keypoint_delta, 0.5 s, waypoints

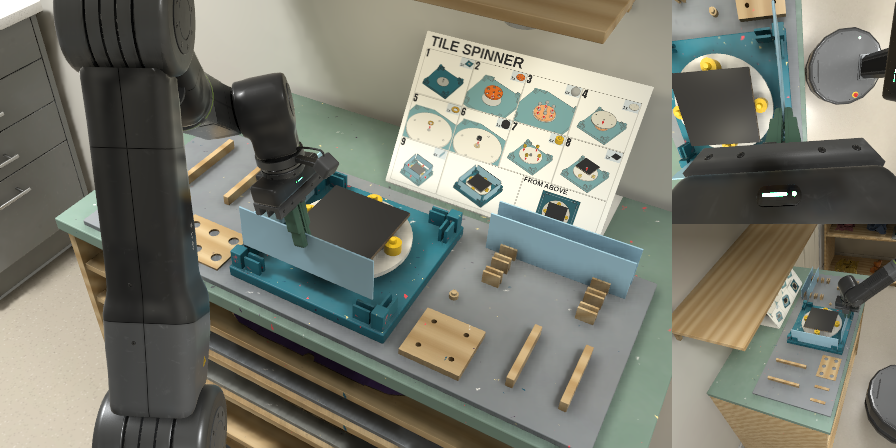R -61 734 833, 18 98 -11, -53 0 -85, 2. Base. Camera 888, -1 65 76, 100 1 0

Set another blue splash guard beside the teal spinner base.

R502508499497499497501499504 B500500500
